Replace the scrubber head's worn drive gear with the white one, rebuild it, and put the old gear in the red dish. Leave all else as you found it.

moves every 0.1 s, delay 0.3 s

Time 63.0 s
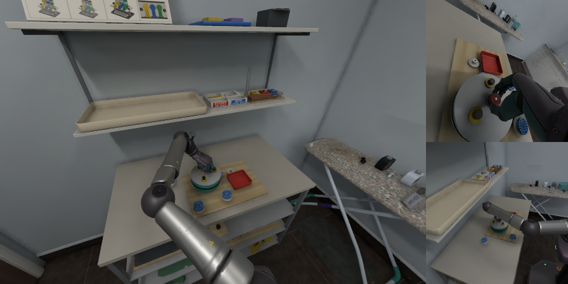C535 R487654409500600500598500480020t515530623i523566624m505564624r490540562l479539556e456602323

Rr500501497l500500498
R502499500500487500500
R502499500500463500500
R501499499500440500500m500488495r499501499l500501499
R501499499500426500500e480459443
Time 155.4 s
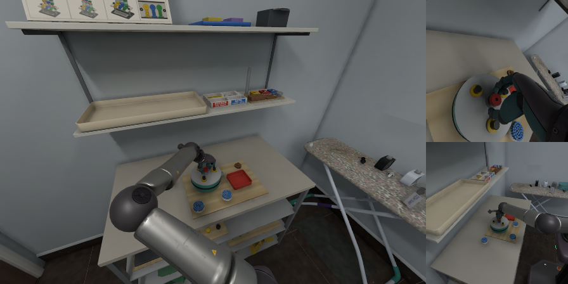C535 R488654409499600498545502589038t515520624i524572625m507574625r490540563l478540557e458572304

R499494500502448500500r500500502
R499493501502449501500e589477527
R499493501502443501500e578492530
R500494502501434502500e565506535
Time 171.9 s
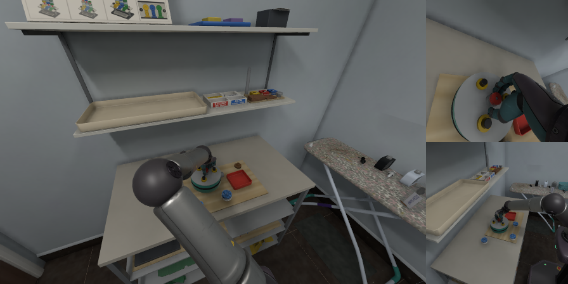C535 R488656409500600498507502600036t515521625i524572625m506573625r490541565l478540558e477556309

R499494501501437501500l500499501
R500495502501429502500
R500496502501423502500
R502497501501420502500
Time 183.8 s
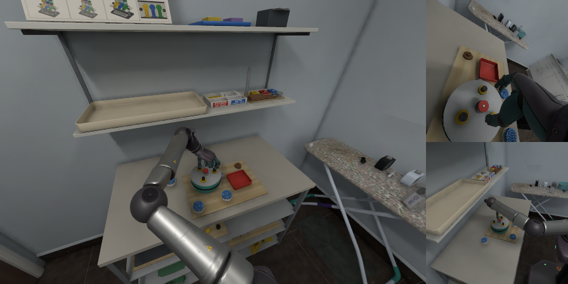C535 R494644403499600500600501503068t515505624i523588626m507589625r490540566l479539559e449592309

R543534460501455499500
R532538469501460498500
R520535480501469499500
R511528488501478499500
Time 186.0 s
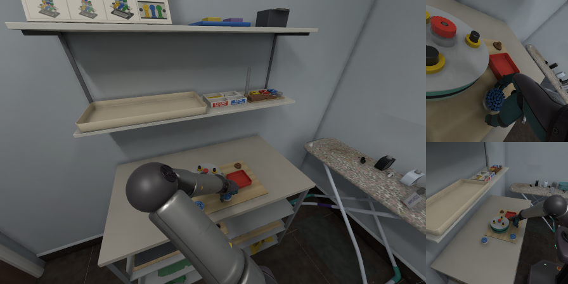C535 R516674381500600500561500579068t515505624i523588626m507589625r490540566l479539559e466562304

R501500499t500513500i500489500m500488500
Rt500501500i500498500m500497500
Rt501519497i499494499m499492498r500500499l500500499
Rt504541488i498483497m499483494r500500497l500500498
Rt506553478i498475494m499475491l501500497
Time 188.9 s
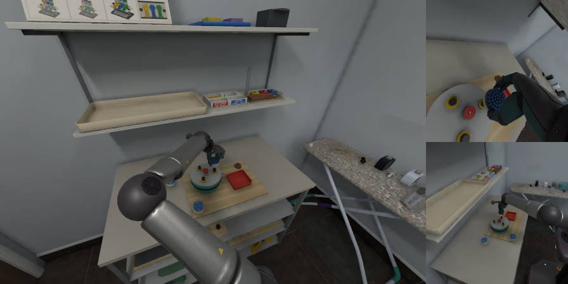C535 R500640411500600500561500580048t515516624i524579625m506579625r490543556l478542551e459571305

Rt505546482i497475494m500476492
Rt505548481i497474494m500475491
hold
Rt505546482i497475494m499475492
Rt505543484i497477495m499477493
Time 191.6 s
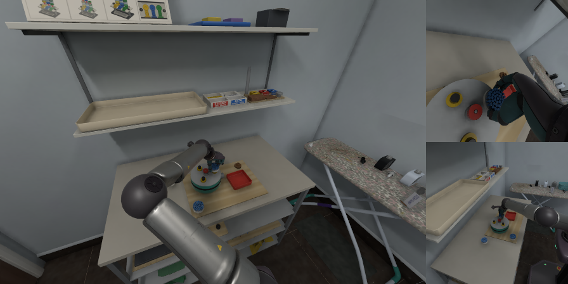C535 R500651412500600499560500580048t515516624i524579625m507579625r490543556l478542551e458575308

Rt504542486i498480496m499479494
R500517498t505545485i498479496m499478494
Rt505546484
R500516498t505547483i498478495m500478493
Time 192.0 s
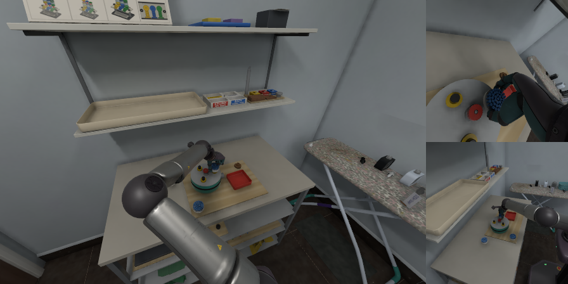C534 R500652413500600500560500580048t514515624i523578625m507578625r490543556l478542551e458575310

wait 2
R500507498
R500499498
R500493498
R500488498t505545484i498479496m499479494
R500488498t505543486i498480496
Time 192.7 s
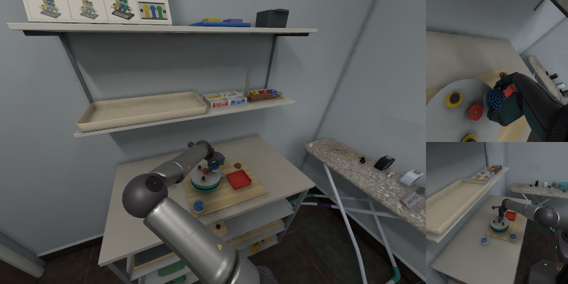C535 R500652412500600500561500580048t514515624i524578625m506578624r490543556l478542551e458575309

Rt504541487i498481496m500480494
R501495499t504539488m500481494
Rt503536490i498482497m500481495
Rt503535490m500482495
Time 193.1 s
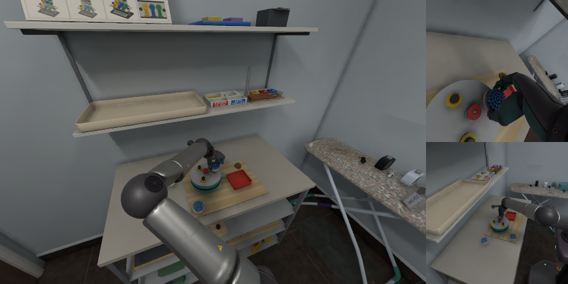C535 R500649411500600499560501580048t515516624i525579625m506579625r490543556l478542551e458574307

Rt503534491i498483497
Rt503533491i498484497m500483495
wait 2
R501502499t503535490i498482497m500482495
R501506499t502527494i498486498m500486496
R501507499500500500500t501510499i499495500m500495499
R501507499t500499500i500501500m500501500
Rt500497500i500503500m500503500
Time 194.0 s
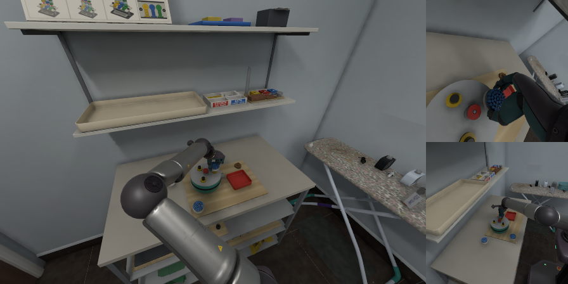C535 R500650412500600500560500580048t515516624i524579625m506579625r490543556l478542551e458574307

Rt500496500i500505500m500505500
Rt501487499i500512500m500512500r500498504l501498503
Rt501491500i500509500r500499504l500499503
Rt500495500i499503500m500503500r500498507l500499504
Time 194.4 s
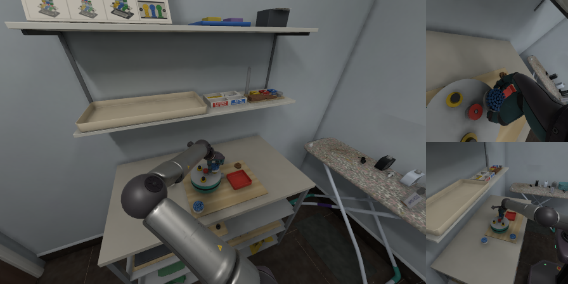C535 R500652412500600499560500580055t514512624i524582626m506583625r490543556l478542551e458575308

Rt500501500l500499502
Rm500497500r500500504l501498504
Ri500499500r500500502
Rr500500502l501499503
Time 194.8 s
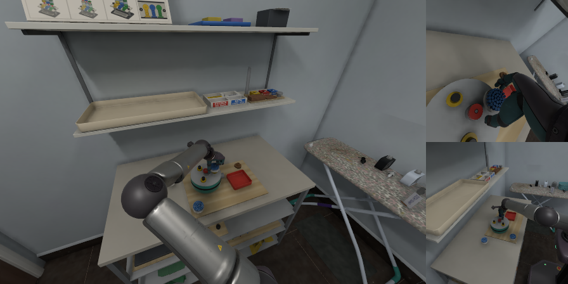C535 R500652412500600499560500580071t515504624i524589626m506590625r490540563l478540555e458575308

Rr500500502
hold
Rl500501501
R501494499
R501484499e499499497
R499471499e500494493
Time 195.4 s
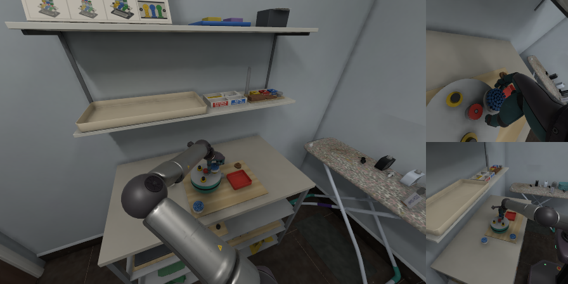C535 R500652412500600499560500580069t515505624i524589626m506589625r490541566l479539559e458575308

R495459499
R483460498
R466473497
R450491496
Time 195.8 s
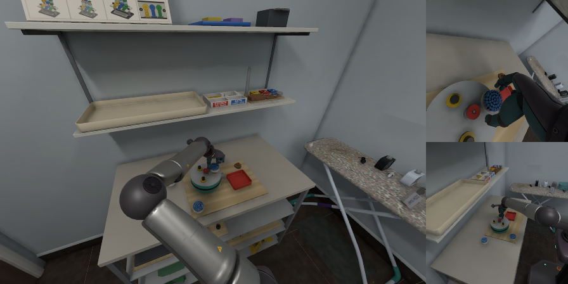C535 R499645411500600499560500580069t515505624i524589626m506589625r490541566l479539560e458573306

R439506496
R434514495e477528487
R432519495
R432523495
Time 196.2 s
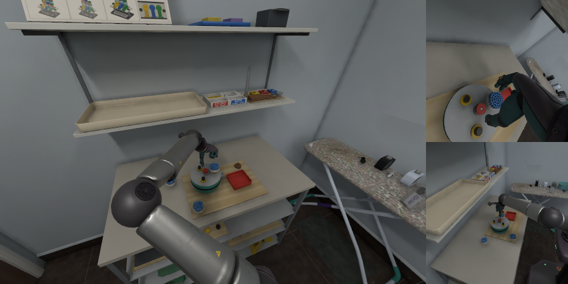C535 R486639411500600499560500580069t515505624i524589626m506589625r490541566l479539560e455575301

R433527495
R435531494
R438535495
R442539495501500501500
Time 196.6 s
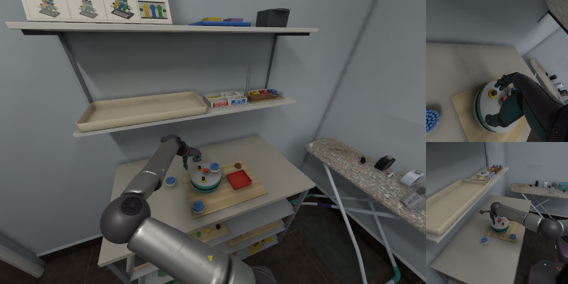C535 R463646410501600499560500580069t515505624i524589626m506589625r490541566l479539560e448584298

R448541495e488539502
R458537496
R470528497
R482517498
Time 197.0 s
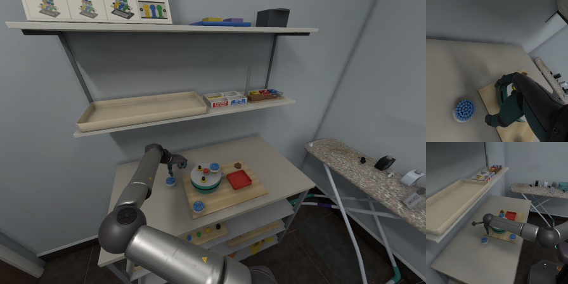C535 R442660408500600500561500580069t515505624i524589626m506589625r490541566l479539560e444595298

hold
hold
hold
hold
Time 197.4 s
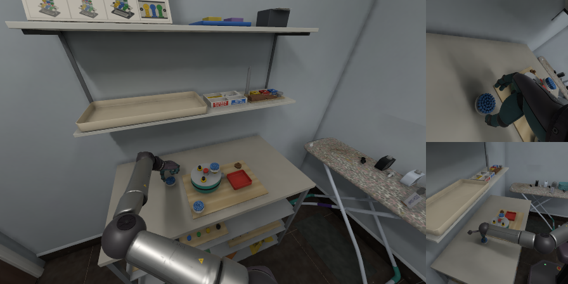C535 R436665408500600500561500580069t515505624i524589626m506589625r490541566l479539560e442602298

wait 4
R501509500
R501518499
R501526499
R501526499
R501520499
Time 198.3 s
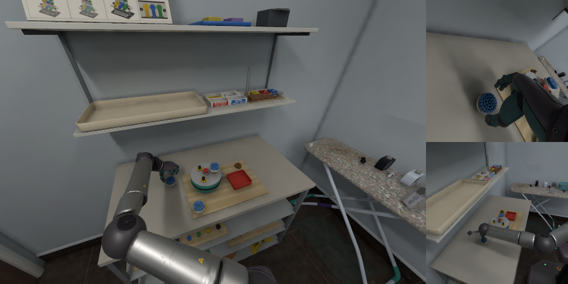C535 R435667408500600500561500580069t515505624i524589626m506589625r490541566l479539560e442603299

R502513499
hold
hold
R501500500
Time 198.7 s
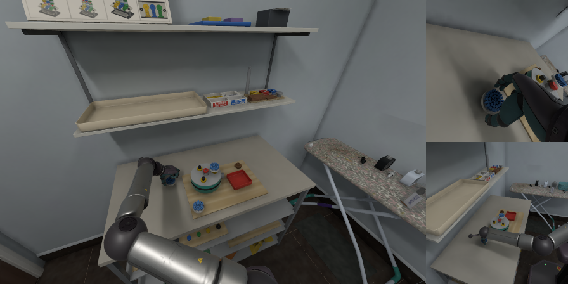C535 R435675408500600500561500580069t515505624i524589626m506589625r490541566l479539560e442607299

Rt500507500i500495500m500494500
R501500500t500513500i500489500m500488500
Rt500513500i500489500m500488500
Rt500505500m500494500
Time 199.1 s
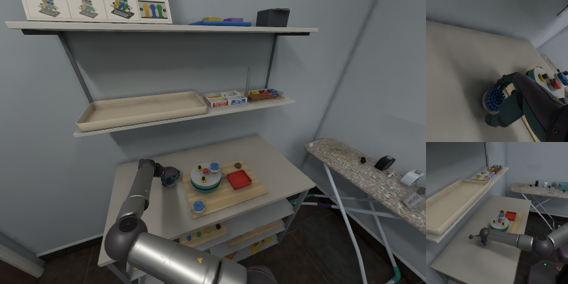C535 R435676408500600500561500580066t515506624i524587626m506588625r490541566l479539560e441607299

Rt501514498i499496499m500494498r500500499l500500499
Rt503536491i498486497m500485495r500500497l500500497
Rt505552479i498476494m499476491
Rt505551479i498474494m499474491r500500497l501501497
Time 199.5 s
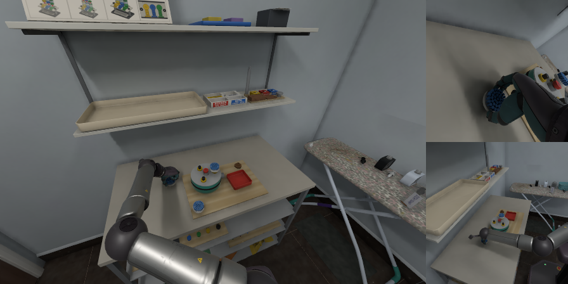C535 R435676408500600500561500580051t515514624i524579626m506579626r490541566l479539559e441607299

Rt506553476i497470492m500471489r500500497l501501498
Rl501501498
Rt506551478i497471493m500471490r500500497l500500498
Rt505547481i498474494m499474491l500500498
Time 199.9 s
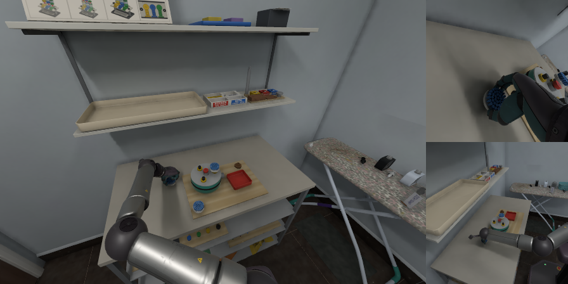C535 R435676408500600500561500580047t515517624i524580625m505579625r490541562l479540556e441607299

Rt504541486i498478496m500478494r500501497l500500498
Rt503536489i498481497m501481495r500501497l500501498
Rt502531492i498484498m501483496l500501498
R502495499t502526494i498485498m500485497r500501498
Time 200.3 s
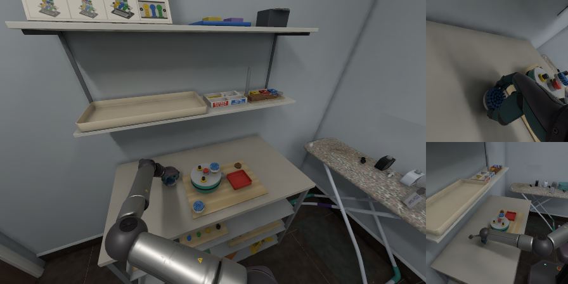C535 R435676408500600500561500580048t515517624i524579625m505579625r490541559l479540553e441607299

R502487499t502525494i498486498m500485496
R509475501t502529493i498484498m500483496r499501499
R520461504t503537489i498481496m499480494r499501499
R532453506t504546483i498476495m499475492e506472500
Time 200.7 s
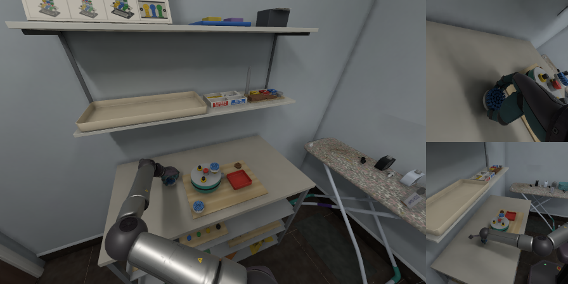C535 R436674408500600500561500580049t515516624i524579626m506579625r490542556l478541551e442606299

R541450508t505548481i498475494m499475491
R547452509
R551456510t505546483i497476495m500476492
R555460511t504543485i497478495m501478493
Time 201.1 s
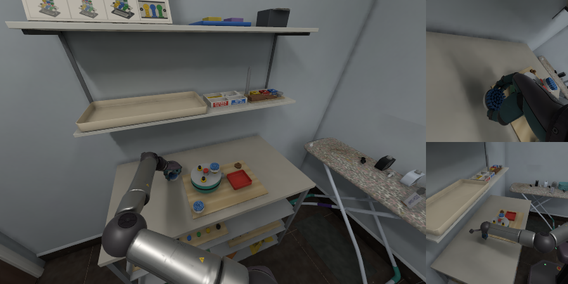C535 R443662410500600500561500580047t515516624i524579626m505579625r490543556l478542551e443598299

R559464512t503539488i497480496m501480494
R558468511t503534490i498483497m500482495e516476512
R555472510t503531492i498484498m500484496
R546478508t502529493i498485498m500485496
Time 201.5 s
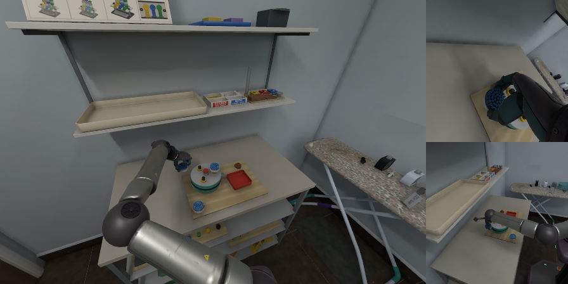C535 R460649413500600500560500580048t515516624i524579625m506579625r490543556l478542551e448587301

R534484506t502528493i498486498
R522490504t502530492i498485497m500484495
Rt503534491i498482497m500482495
Rt504541486i498479495m500479493
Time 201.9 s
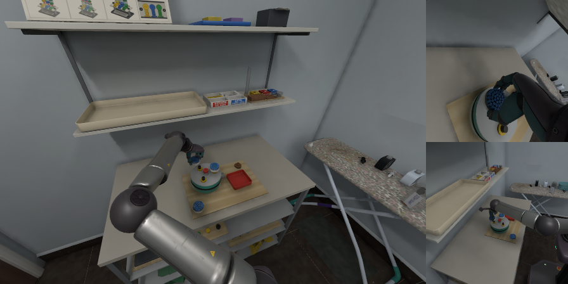C535 R475641416500600500561500580048t515516624i524579626m506579626r490543556l478542551e453580304

Rt504545484i498477495m500477492
Rt504544484
Rt504544485i497478495
Rt504542485i497479495m499479493
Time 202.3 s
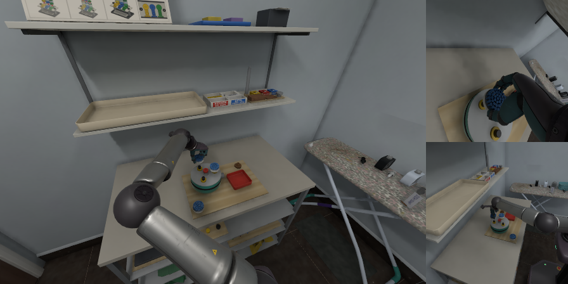C535 R478640417500600500561500580048t515516624i524579626m506579625r490543556l478542551e454579305

Rt504539487i497481496m499480494
Rt504537489i498482497m500481495
Rt503535490i498483497m501482495
Rt503534491
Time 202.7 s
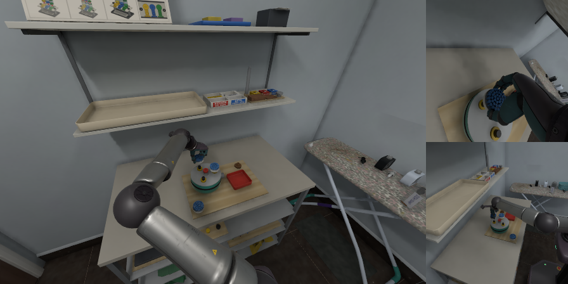C535 R478640417500600500561500580048t515516624i524579625m505579625r490543556l478542551e454579305

Rt503533491i498484497m500483495
Rt503532491
hold
R502500499t503534491i497483497
R502508499t504537489i497481496m499481494
R503518499499500499500t504538488m499480494
R503525500t504539488i498480496
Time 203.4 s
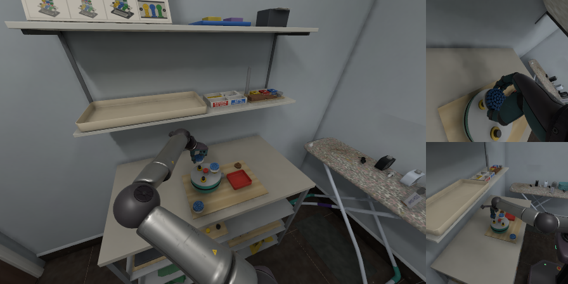C535 R478640417500600500561500580048t515516624i524579626m506579626r490543556l478542551e454579305

R503526500t504540487m500480494
R502524500
R502520499
R501513499
